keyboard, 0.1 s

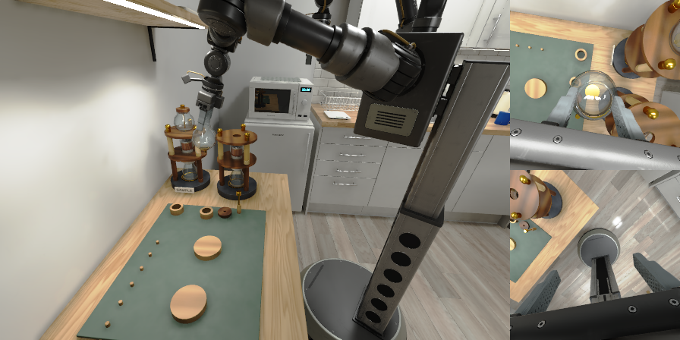R 240 35 994, 0 100 0, 61 0 79, 110. L -173 240 780, -29 96 5, 16 0 99, 53. Base. Camera 1361, 2 47 88, 100 -3 0

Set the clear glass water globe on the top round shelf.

L> d7 r16 w12 e1 x6
